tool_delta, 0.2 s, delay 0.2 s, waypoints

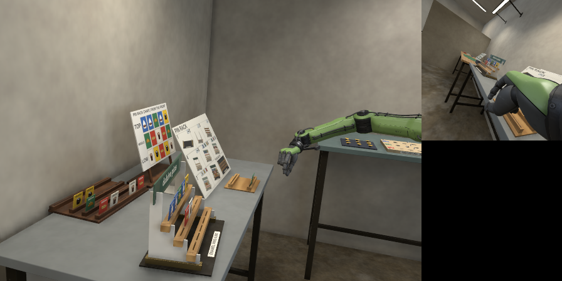R 357 481 1513, -23 86 -45, -63 -48 -61, 0, tips 20 41 124, 21 67 126, 5 35 76, -9 33 67. Base. Camera 552, 2 23 97, 100 -7 0

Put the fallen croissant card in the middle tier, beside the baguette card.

R469537516487472514500t500500500m500499501r500499499 B500500500
